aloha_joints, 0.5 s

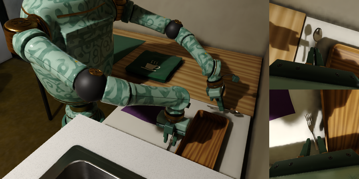R joints 86 8 -105 63 -117 84 -63, 546 -48 820, 0 -1 -100, 100 9 0, 24. L joints 76 33 -88 65 77 -66 66, 658 270 822, 41 5 -91, 11 -99 0, 5. Torso joints 320. Base. Camera 748 -608 1455, -45 69 -56, 83 55 0
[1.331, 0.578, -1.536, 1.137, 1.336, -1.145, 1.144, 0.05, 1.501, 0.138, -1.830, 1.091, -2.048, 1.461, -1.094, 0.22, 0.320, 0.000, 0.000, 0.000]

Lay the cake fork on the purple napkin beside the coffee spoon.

[1.331, 0.579, -1.536, 1.137, 1.336, -1.145, 1.144, 0.00, 1.478, 0.139, -1.834, 1.084, -2.060, 1.434, -1.073, 0.22, 0.320, 0.000, 0.000, 0.000]
